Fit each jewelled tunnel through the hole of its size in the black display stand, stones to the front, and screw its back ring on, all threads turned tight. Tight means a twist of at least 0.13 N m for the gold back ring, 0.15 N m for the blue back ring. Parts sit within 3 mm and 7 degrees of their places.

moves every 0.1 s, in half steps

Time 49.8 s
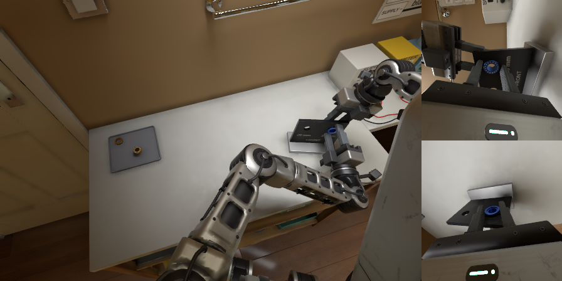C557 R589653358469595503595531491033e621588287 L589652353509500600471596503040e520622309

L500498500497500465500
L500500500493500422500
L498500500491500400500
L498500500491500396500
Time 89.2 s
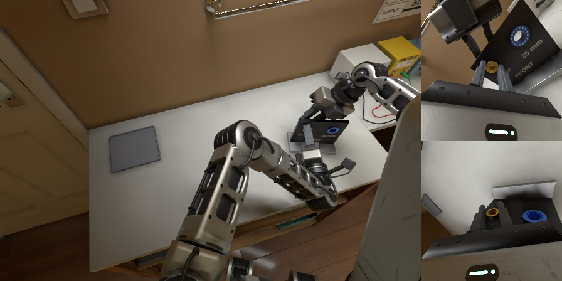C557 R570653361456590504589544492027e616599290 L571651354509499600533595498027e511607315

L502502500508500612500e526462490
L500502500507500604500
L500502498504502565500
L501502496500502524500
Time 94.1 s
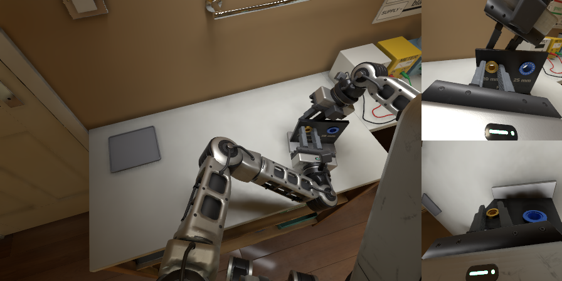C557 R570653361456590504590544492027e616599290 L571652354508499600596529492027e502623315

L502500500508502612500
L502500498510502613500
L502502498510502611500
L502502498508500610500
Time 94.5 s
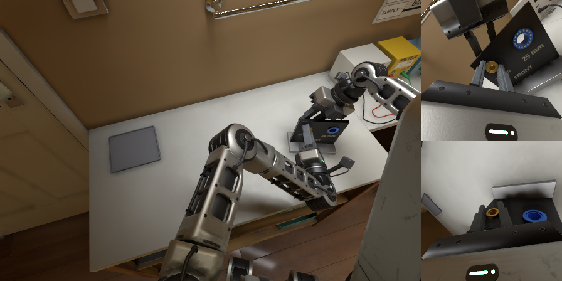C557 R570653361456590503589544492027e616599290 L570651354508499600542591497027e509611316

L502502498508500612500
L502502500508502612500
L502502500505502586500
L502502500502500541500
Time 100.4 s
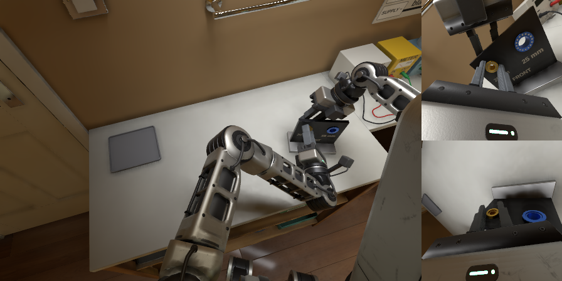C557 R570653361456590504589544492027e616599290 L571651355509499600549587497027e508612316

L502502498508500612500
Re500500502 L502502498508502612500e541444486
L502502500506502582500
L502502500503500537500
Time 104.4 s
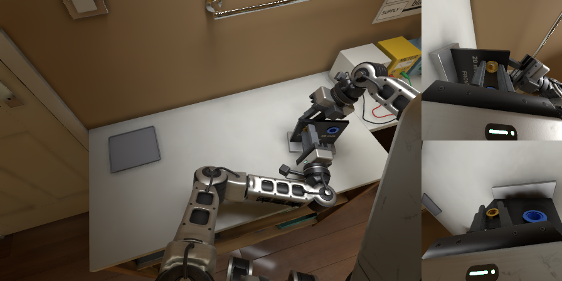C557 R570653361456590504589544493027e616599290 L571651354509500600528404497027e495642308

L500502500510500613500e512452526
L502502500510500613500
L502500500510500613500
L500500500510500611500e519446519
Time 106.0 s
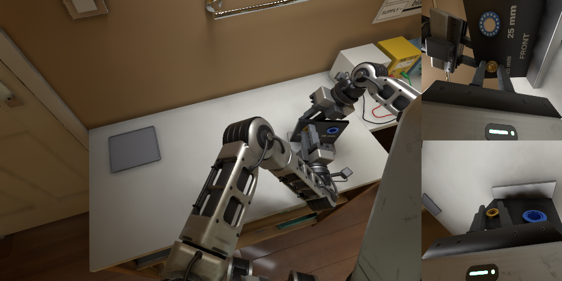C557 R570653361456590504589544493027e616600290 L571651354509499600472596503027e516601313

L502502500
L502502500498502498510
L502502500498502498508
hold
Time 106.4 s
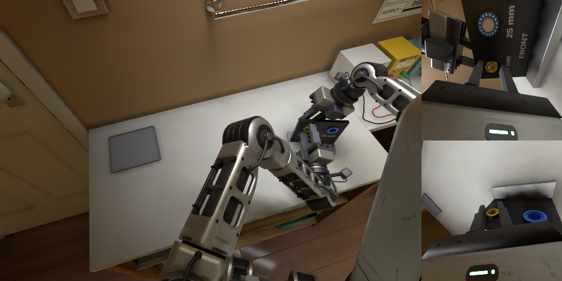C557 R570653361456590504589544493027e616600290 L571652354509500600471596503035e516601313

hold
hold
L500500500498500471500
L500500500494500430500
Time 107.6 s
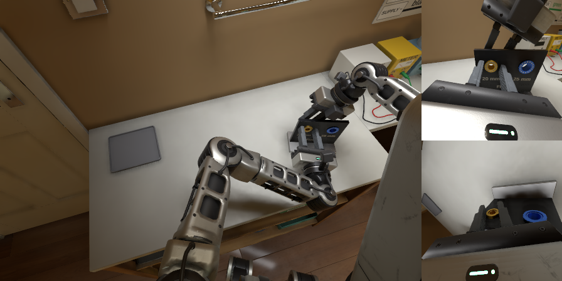C557 R570653361456590504589544492027e616599290 L571652354509500600599512491035e501623315

L500500500491500396500
L500500500492500394500e482546485
L500500500491500396500
L500500500491500396500
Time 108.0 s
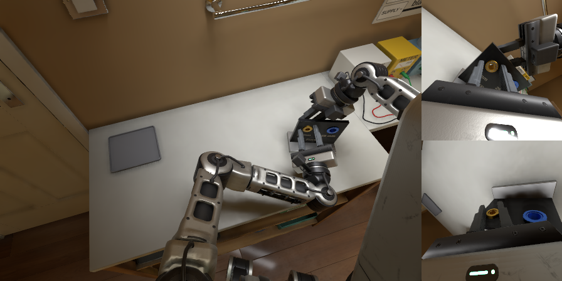C557 R570653361456590504589544492027e616599290 L571651354509500600577437493035e497634312

L500500500489500395500
L500500500491500396500e489542478
L500500500491500396500
L500502500491500396500
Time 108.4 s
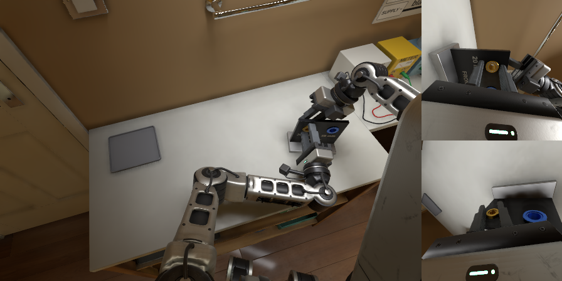C557 R570653361456590504589544492027e616599290 L571651355509500600509400499035e494644307

L500500500491500410500e495532477
L500500498494500430500
L500500498497500455500
L500500500497500477465
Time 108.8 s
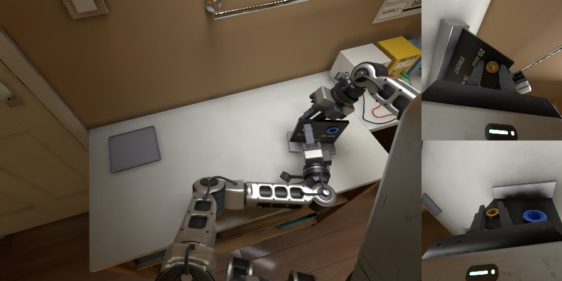C557 R570653361456590504589544492027e616599290 L571652354509500600464407503035e494650302

L502500500499500492500
hold
hold
hold
L500502500502502531500
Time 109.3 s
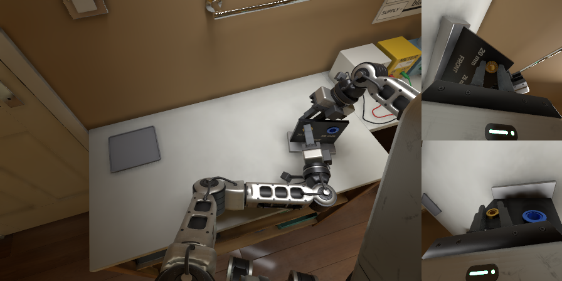C557 R570653361456590504590544493027e616599290 L571651354508500600462408503027e494650302

L500502500507502576500e500470524
L500500500509500602500
L502500500510500611500
L502502500510500613500e510452528
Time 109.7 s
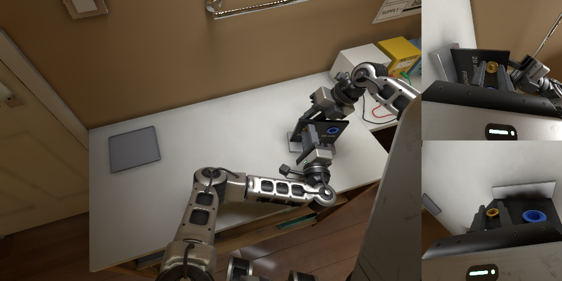C557 R570653361456590504589544493027e616599290 L571651354509500600529404497027e495643307

L500502500510500613500
L500502500510500613500
L500502500510500613500e517448523
L502502500510500611500
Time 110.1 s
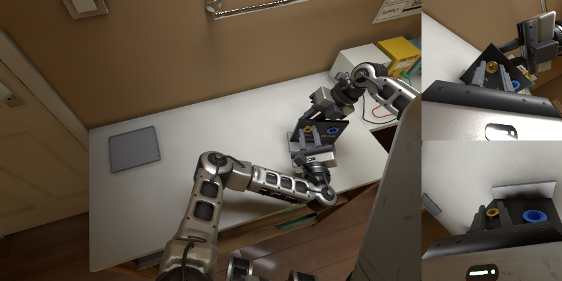C557 R570653361456590504589544493027e616599290 L571651354509500600591459492027e498632313

L502502500510500611500
L500502500510500613500
L500502500508500612500e527442510
L500502500508500612500
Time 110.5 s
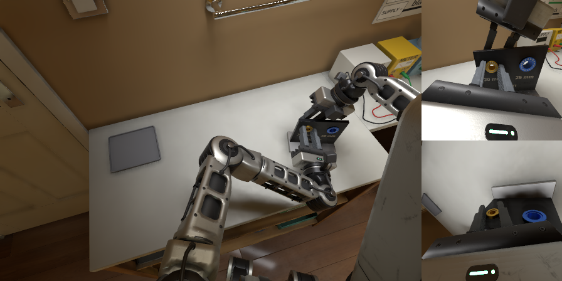C557 R570653361456590503589544492027e616599290 L571651354509499600591541492027e503621316

L500502500510500613500
L502502500510500613500
L502502500508500612500
L500504500508500612500
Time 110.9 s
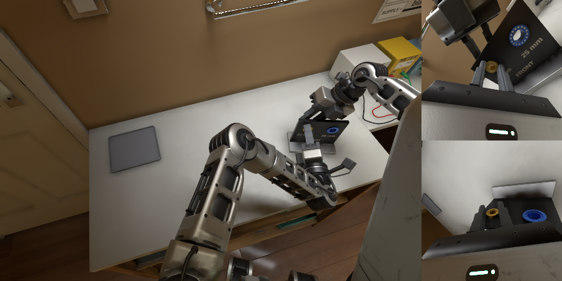C557 R570653361456590503589544492027e616599290 L571651355509500600530596498027e510609315

L502504498510500611500
L502504500506500582500
L502502498500502538500
hold
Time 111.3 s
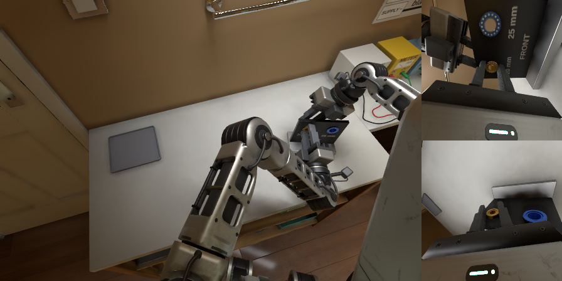C557 R570653361456590504589544492027e616599290 L571651355509500600473596503027e515602314

L500502500500500502500
hold
hold
R500500500499500494500
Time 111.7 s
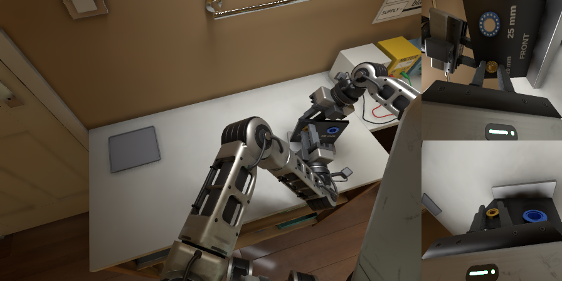C557 R570653361456590503590544492027e616599290 L571651355509500600472596503027e515602314

R502500500498500484500
R502500500498500473500
R502500500499500467500
R504500501497500463500
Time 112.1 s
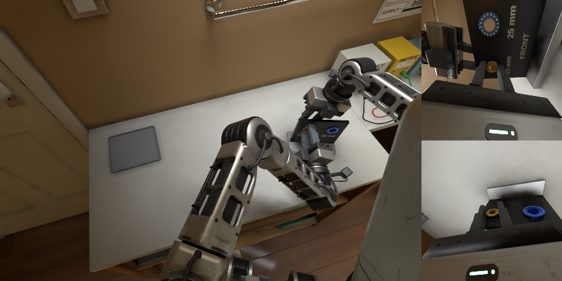C557 R571653361476597502597524492027e610596292 L571651355509500600472596503027e515602314

R504500501496500461500
R504500501496500461500
R504500501498500461500
R502500500499500467500
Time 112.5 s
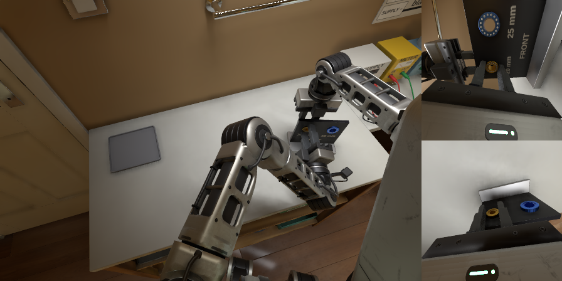C557 R571653361503600500600497491027e596595293 L571651355509500600472596503027e515602314

R502498500499500480510
R500498500499500490508
hold
R500502500
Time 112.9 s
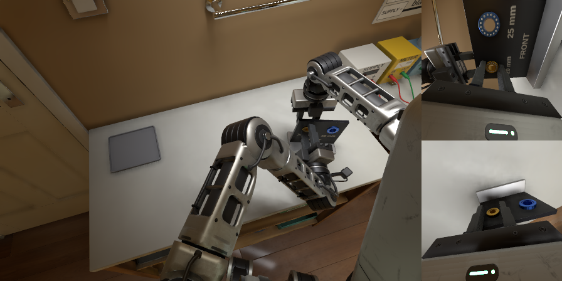C557 R571653361510600499599490491035e590595293 L571651355509500600472596503027e515602314

hold
R500502500499498506500
R498502498500498516500
R498502498502500525500
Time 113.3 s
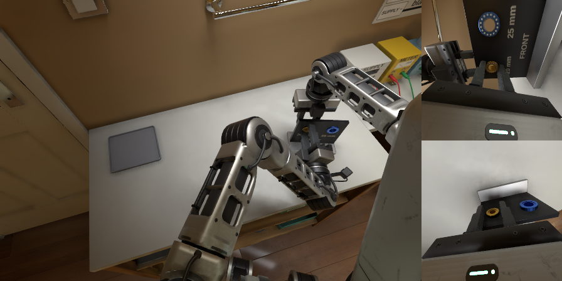C557 R571653360502600499600498492035e593595293 L571651355509500600472596503027e515602314

R498500500503502531500
R498500500503500535500
R498500500503500537500
R496500499503500537500
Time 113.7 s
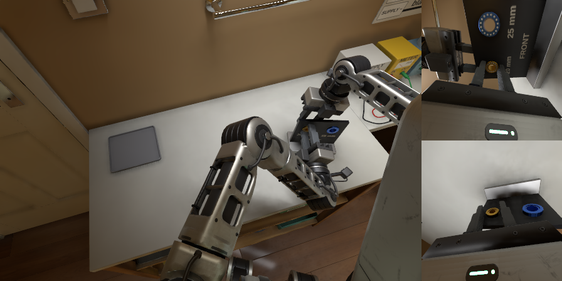C557 R571653360476597502597524492035e607595292 L571651355509500600472596503027e515602314

R496500499503500535500
R498500502502500527500
R500500500502500516500
R500500500501500508500
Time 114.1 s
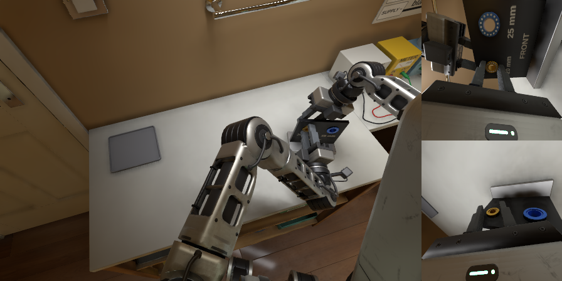C557 R570653360460592504591540492035e616598290 L571651355509500600472596503027e515602314

R500500500499500504500
hold
R500502500500500500465
hold
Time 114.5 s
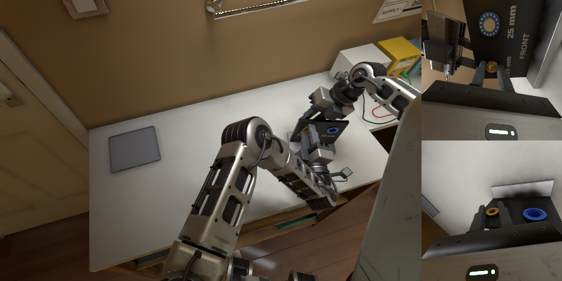C557 R570653360459591504591541492027e616599290 L571651355509500600472596503027e515602314

hold
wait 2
R500500500499500494500
R502500500498500484500
R502502500498500473500
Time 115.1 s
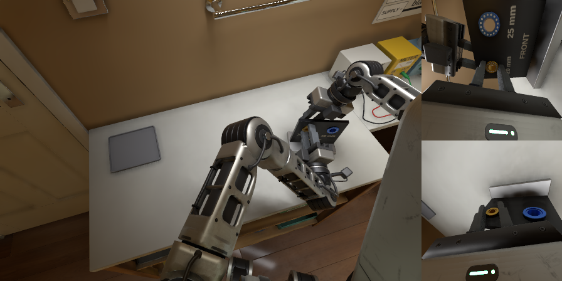C557 R570653360466594503594534492027e614598291 L571651355509500600472596503027e515602314

R502502500497500467500
R502502500497500463500
R504500501497500463500
R504498501497500465500
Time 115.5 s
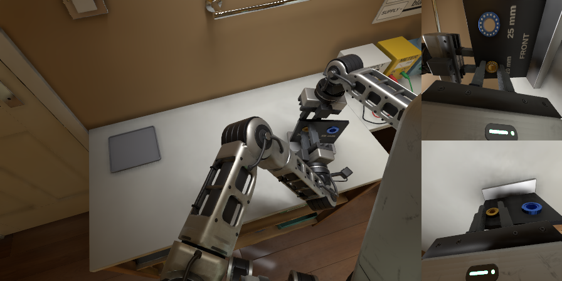C557 R571653360491600501599509492028e604594293 L571651355509500600472596503027e515602314

R504500501497500465500
R502500500498500471500
R502500500499500482500
R502500500499500490500
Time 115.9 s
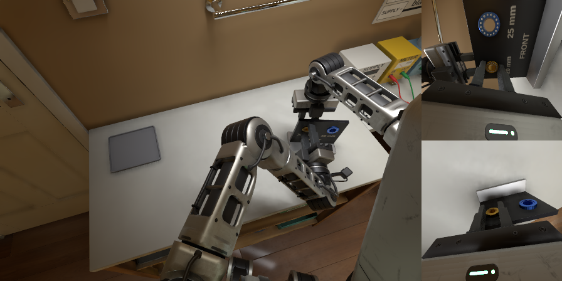C557 R571653360509600499599491492027e592595293 L571651355509500600472596503027e515602314

hold
hold
R500500500500500498512
hold
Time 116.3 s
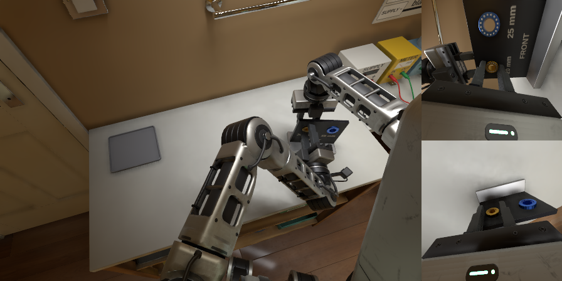C557 R571653360510599499599490491039e592595293 L571651355509500600472596503027e515602314

hold
hold
hold
hold
L502502500500500500510
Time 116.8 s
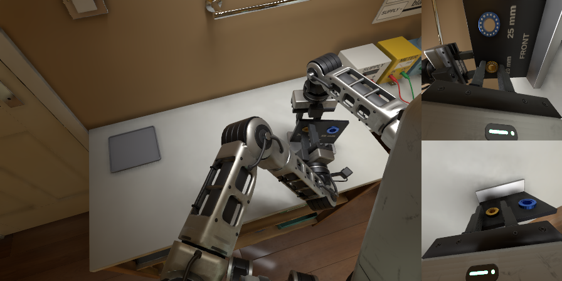C557 R571653360510599499599490492039e591595293 L571651355509500600472596503027e515602314

hold
hold
hold
R500498502 L501498496
R499486504500500502500 L499496482
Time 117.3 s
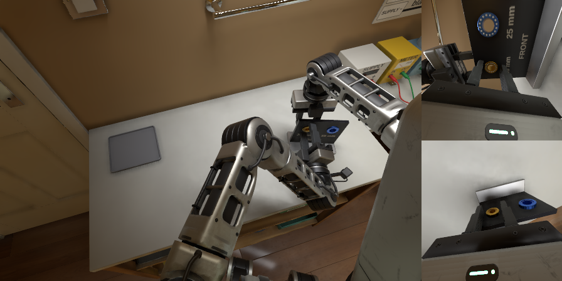C557 R571653360510599499599490492039e591595293 L571652354509500600472596503037e516602314

R499472506499500504500 L497494463
R505456505502500514500 L495492441
R510446503502500525500 L493490428
R514440502502500531500 L495490439
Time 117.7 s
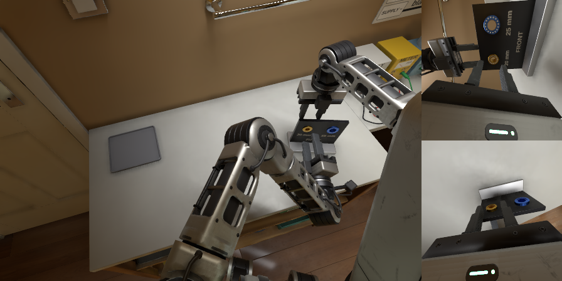C557 R572644361500600500600500491039e595591293 L570650343509500600472596503037e517601313

R512444502502500531500 L496494459
R510460501503500523500 L499498480
R506476501502500512500
R500490500499500506500
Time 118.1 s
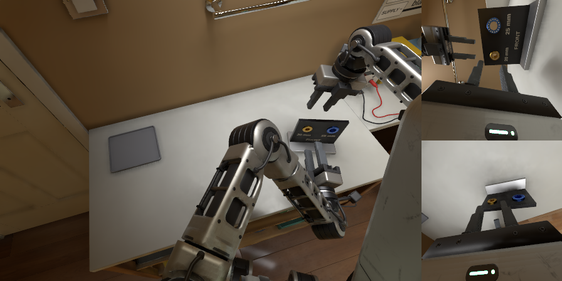C557 R574635362483599502598517492039e603587291 L569649337509500600472596503037e519602312

hold
R500502500
hold
hold
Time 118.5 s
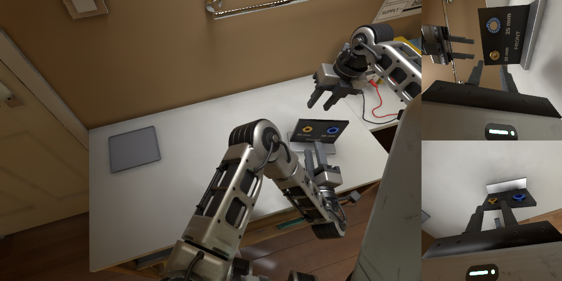C557 R574635362482598501598518492039e603587292 L569649337509500600472596503037e519602312

hold
hold
hold
hold
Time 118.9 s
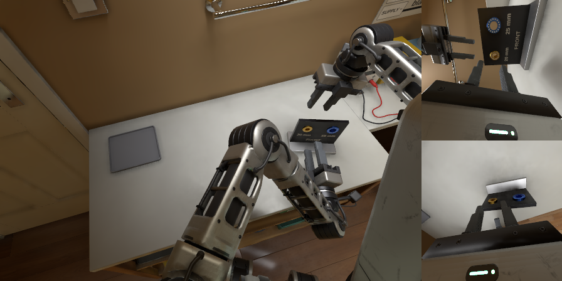C557 R574635362482598501598518492039e603587292 L569649337509500600472596503037e519602312

done
